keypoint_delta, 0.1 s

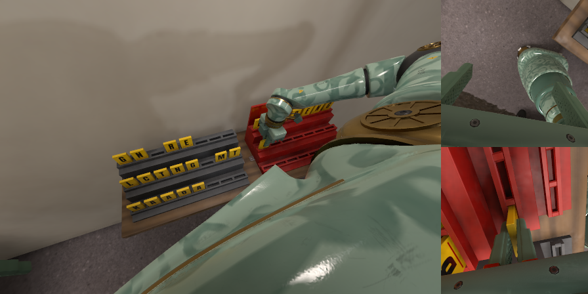R 190 546 392, 0 100 -1, 31 -1 -95, 8. L -427 386 -57, 0 100 0, 79 0 62, 110. Base. Head -38 56. Camera 1455, 0 83 56, 100 0 0

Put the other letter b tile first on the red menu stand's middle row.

R500500500495501515504501486 L500500500 B500500500
